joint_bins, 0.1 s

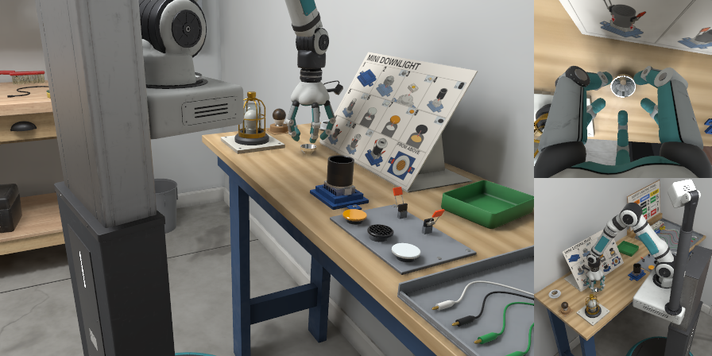R joints -9 31 119 1 30 160, 504 76 55, 0 0 -100, -87 -49 0, 62, tips 0 -39 147, 37 -12 147, 23 31 146, -23 31 147, -37 -11 147. Torso joints 769. Base. Camera -349 -864 405, 56 75 -36, 80 -60 0

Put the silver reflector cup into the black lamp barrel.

128 131 128 128 125 128 96 128 127 128 128 128 128 128 128 128 128 128 128 128 128 128 128 128 128 128
